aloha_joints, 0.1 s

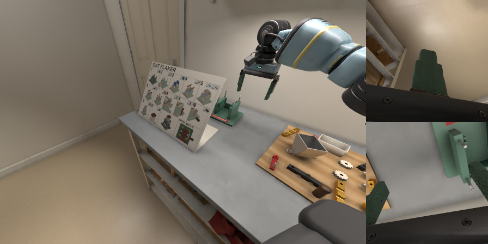R joints 145 49 -102 57 -81 105 -106, 591 -476 181, -1 -1 -100, 92 39 -1, 110. L joints 164 69 -97 113 120 -115 35, 375 362 247, 0 0 -100, 26 97 0, 0. Torso joints 363. Base. Head -19 37. Camera 213 -28 398, 75 -26 -60, -32 -95 0
[2.866, 1.211, -1.684, 1.976, 2.090, -2.006, 0.605, 0.00, 2.523, 0.855, -1.774, 0.995, -1.410, 1.829, -1.842, 1.00, 0.363, 0.000, 0.000, 0.000, -0.328, 0.647]

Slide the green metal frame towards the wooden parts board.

[2.867, 1.213, -1.684, 1.978, 2.092, -2.008, 0.606, 0.00, 2.526, 0.860, -1.773, 1.004, -1.410, 1.829, -1.838, 1.00, 0.363, 0.014, -0.005, 0.071, -0.328, 0.647]
